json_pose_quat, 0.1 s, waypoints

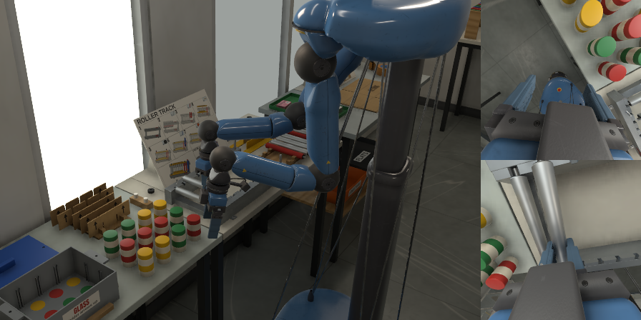R 475 128 85, 0 0 -100, -12 -99 0, 24. L 301 401 148, 13 11 -99, 64 -77 0, 94. Base. Camera -411 1544 1081, 42 -78 -47, -88 -48 2
{"right": {"position": [0.475, 0.128, 0.085], "rotation": [0.001, -0.998, 0.061, 0.001], "gripper": 0.024}, "left": {"position": [0.301, 0.401, 0.148], "rotation": [0.029, -0.938, -0.337, -0.080], "gripper": 0.094}, "base": [0.000, 0.000, 0.000]}

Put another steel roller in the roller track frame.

{"right": {"gripper": 0.000}, "left": {"position": [0.302, 0.401, 0.148]}}
